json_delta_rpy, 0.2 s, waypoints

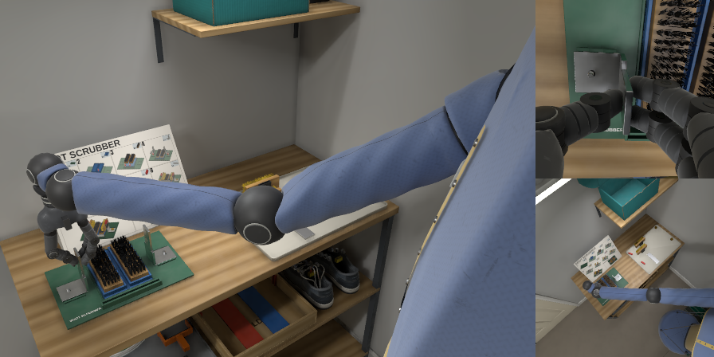R 992 48 111, -2 -6 -100, -36 -93 6, 0, tips 0 -11 176, 15 11 178, -15 11 177. Base. Camera 83 538 901, 48 -71 -52, -83 -56 1

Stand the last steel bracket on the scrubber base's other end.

{"arm": {"position": {"x": 0.1, "y": 1.0, "z": -2.7}, "rotation": {"roll": 0.0, "pitch": -0.1, "yaw": 0.0}, "thumb": {"thumb_x": 0.0, "thumb_y": 31.1, "thumb_z": -19.7}, "index": {"index_x": 0.0, "index_y": -25.6, "index_z": -13.2}, "middle": {"middle_x": 0.0, "middle_y": -24.8, "middle_z": -12.8}}, "base": {"forward": 0.1, "left": 0.1, "turn_left": 0.0}}
